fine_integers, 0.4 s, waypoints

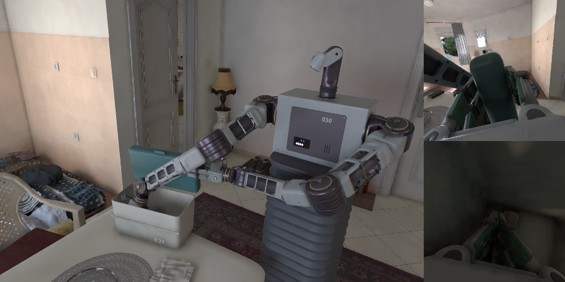R 528 -659 735, 23 -32 -92, -95 -28 -14, 0. L 305 -453 1011, 32 -95 3, -93 -31 17, 54. Camera 1217 333 1612, -74 -56 -36, -61 79 3
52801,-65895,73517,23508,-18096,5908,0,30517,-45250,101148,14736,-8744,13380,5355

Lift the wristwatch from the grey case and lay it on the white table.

52411,-65939,73478,23385,-17865,5515,3100,30656,-45587,100316,14904,-9094,13351,4365
